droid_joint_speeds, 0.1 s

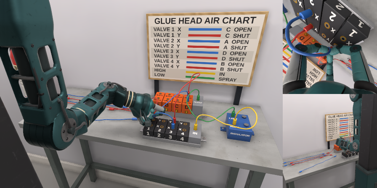R joints -5 -11 97 -67 -68 -57, 437 -112 64, 58 -28 -76, 5 95 -31, 7, tips 0 -14 137, 6 3 132, -13 7 137. Torso joints 828. Base. Camera -189 -326 534, 80 35 -48, 37 -93 -5

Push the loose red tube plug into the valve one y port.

[0.00, 0.00, -0.01, 0.00, 0.01, 0.01, 1.00, 0.000, 0.000, 0.000, 0.000, 0.000, 0.000, 0.000, 0.000, 0.000, 0.000, 0.000, 0.000, 0.00]
